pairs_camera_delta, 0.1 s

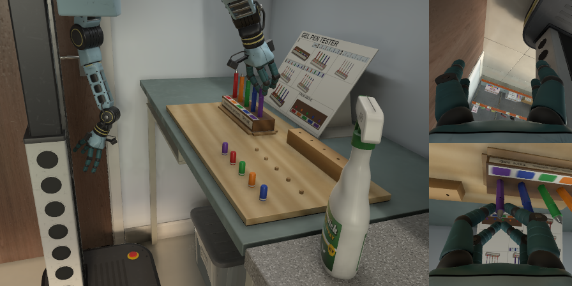R 149 -161 1053, 32 78 54, -45 -38 81, 9, tips 18 -13 131, 19 12 131, -19 7 130, -19 -5 130. L -530 67 1493, -54 80 25, 54 57 -62, 112, tips 19 66 131, 19 -66 131, -19 -66 131, -19 66 131. Base. Camera 1323, 5 -92 -40

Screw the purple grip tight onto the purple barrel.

R: position x=+3 y=+3 z=-8 rotation rx=-2.0 ry=+36.1 rz=+14.7 grip=-9 thumb thumb_x=+0 thumb_y=+8 thumb_z=-3 index index_x=+0 index_y=-13 index_z=-6 middle middle_x=+0 middle_y=-13 middle_z=-7 ring ring_x=+0 ring_y=+13 ring_z=-7 | L: position x=+0 y=+0 z=+0 ring ring_x=+0 ring_y=+0 ring_z=+0 | base forward=+0 left=+0 turn_left=+0.0
